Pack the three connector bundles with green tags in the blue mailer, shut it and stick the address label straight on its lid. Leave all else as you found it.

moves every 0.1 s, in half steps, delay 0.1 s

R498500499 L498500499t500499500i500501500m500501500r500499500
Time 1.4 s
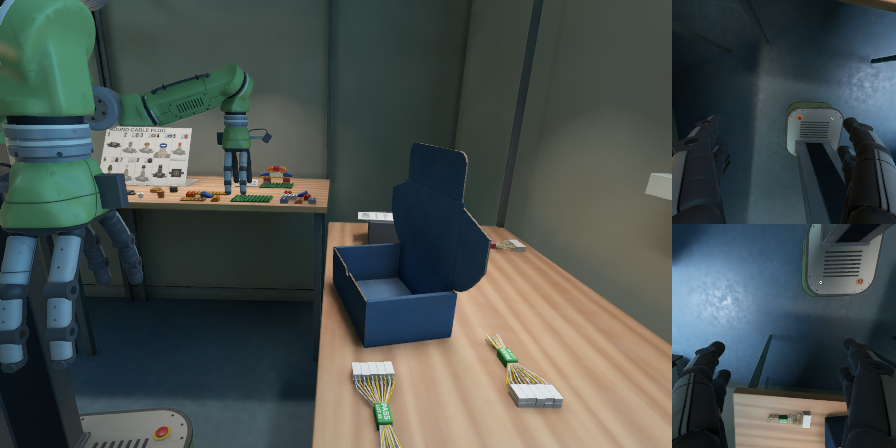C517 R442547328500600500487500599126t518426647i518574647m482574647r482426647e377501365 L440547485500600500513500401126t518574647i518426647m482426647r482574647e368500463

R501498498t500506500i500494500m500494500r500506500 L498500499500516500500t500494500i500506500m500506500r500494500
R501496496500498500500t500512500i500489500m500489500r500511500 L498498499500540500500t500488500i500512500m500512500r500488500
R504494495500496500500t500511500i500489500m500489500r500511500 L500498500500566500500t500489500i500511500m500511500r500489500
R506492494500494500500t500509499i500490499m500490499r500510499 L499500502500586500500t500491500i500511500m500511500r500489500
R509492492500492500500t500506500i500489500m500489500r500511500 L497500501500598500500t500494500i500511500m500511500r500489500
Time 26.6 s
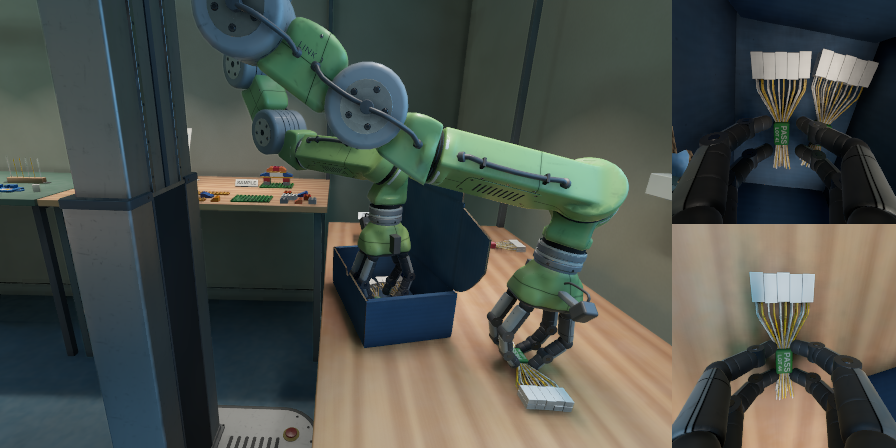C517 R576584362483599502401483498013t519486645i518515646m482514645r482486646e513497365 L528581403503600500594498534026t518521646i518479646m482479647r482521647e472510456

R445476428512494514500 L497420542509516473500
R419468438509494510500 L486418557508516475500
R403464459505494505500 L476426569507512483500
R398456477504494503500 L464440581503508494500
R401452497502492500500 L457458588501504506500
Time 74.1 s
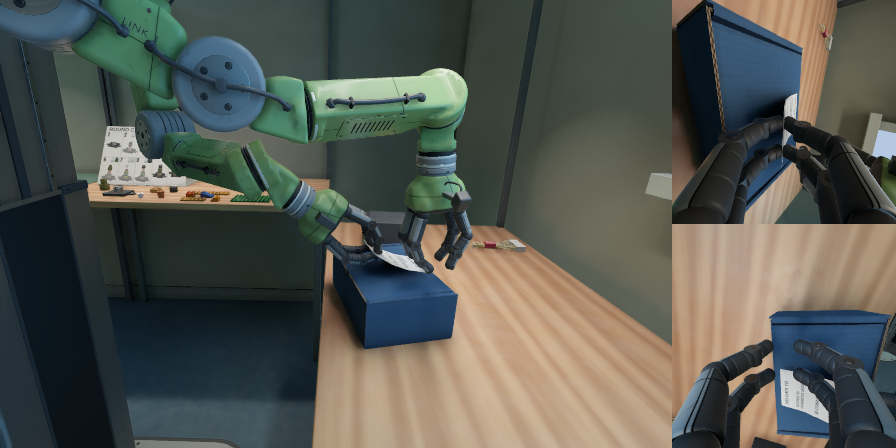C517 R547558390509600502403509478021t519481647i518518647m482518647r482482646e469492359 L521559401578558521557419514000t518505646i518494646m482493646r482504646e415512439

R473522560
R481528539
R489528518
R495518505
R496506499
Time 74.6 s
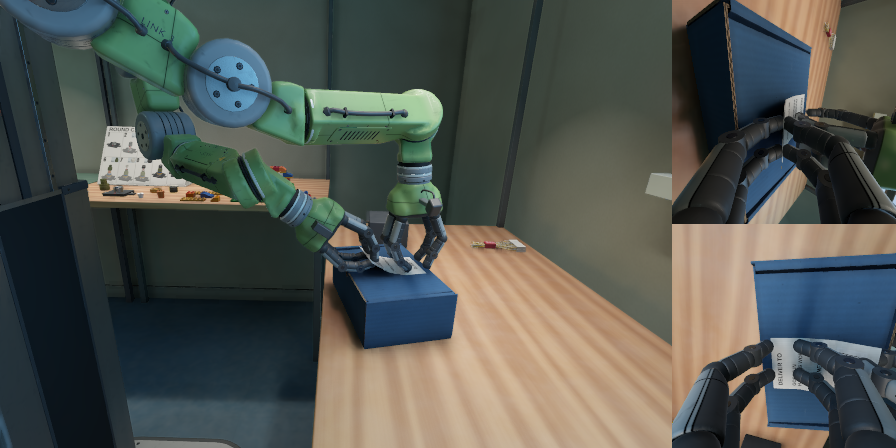C517 R542564403508600502403508478021t519481647i518518647m482518647r482482646e469492366 L520561401578559521557419514000t518505646i518494646m482493645r482504646e415513439

R496490501
R495478507
R494486521
R491508529
R492518521
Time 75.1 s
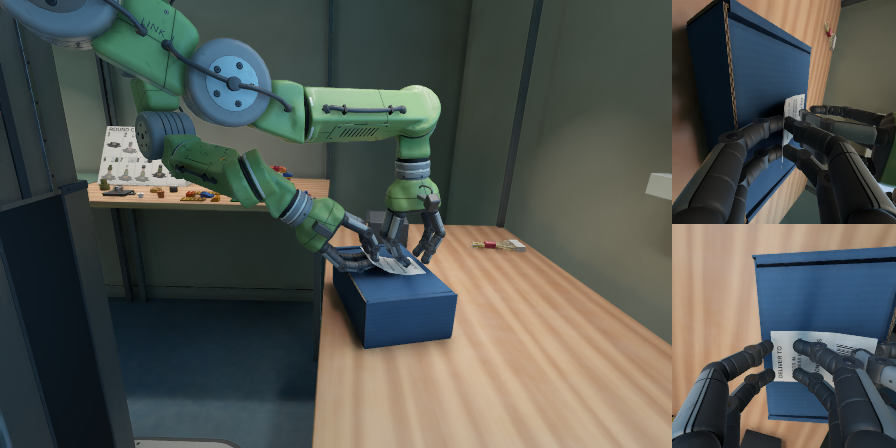C517 R541562406508600502403508478021t519481647i518518647m482518647r482482646e469491367 L520562401578559521557419514000t518505646i518494646m482493645r482504646e415513439

R497514508
R498508500
R496508497
hold
hold
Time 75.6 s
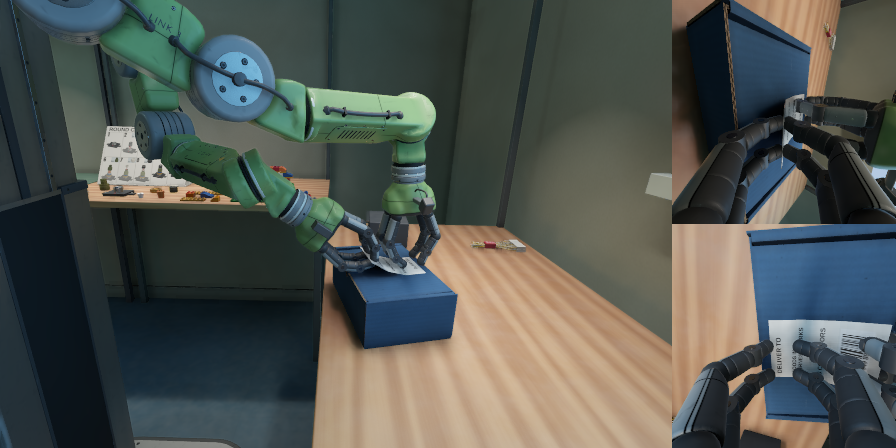C517 R540565409508600502403508477020t519481647i518518646m482517646r482482646e470490369 L520561401578559521557419514000t518505646i518494646m482493645r482504646e415513439

L496496497t500490495i500516492m500513494r500488494
Rm500501501 L496494497t500497498i500506497m500505498r500496498
Rm500501501 L494494497t500501500i500499500m500499500r500501500
L492494499t500501500m500499500
Ri500501501m500501501 L492494499t500501500i500498500m500498500r500501500
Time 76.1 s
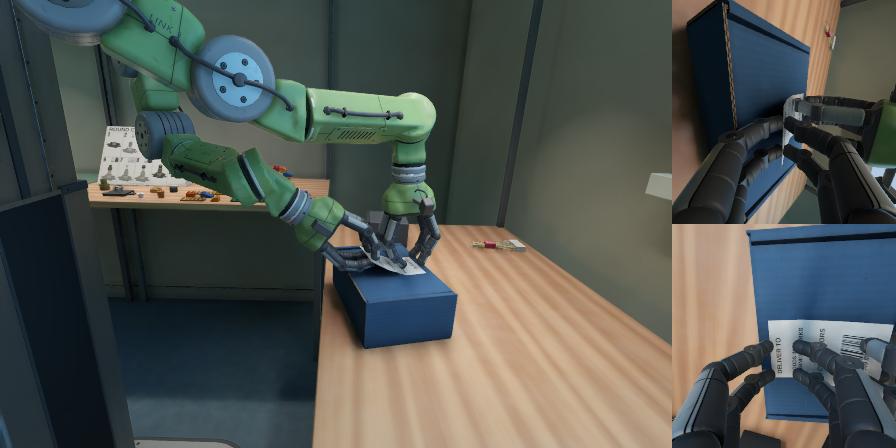C517 R540565409508600502403508477020t519481647i518518646m482518646r482482646e470490369 L520561401578559521557419514000t518506646i518493647m482492646r482506646e415513439

L492494499t500502500i500498499m500498500r500502500
Ri500501501 L490496496t500506500i500495499m500494500r500506500
Lt500507500i500495498m500494500r500507500
L492498499i500496497
Lm500499500
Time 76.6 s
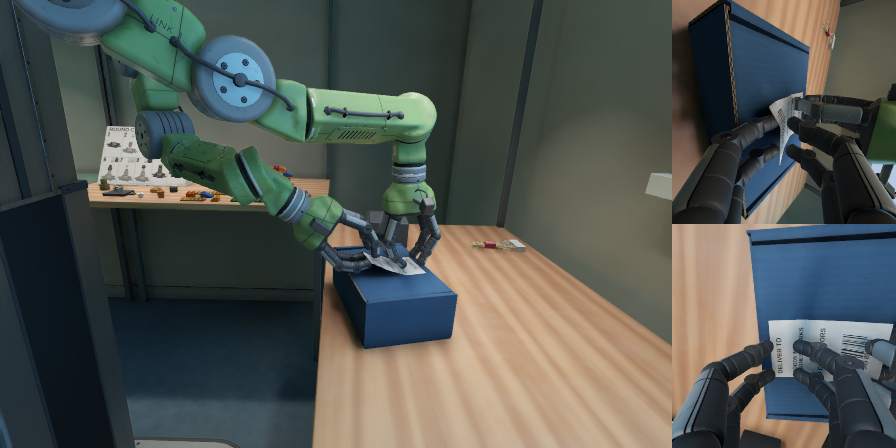C517 R540565409508600502403508478021t519481647i518518647m482518647r482482646e470490369 L519560401578558521557419514010t518512646i518486648m482487646r482511646e415513440

L490498500
Li500500498
L490498498i500501498
Li500502498
L492498499
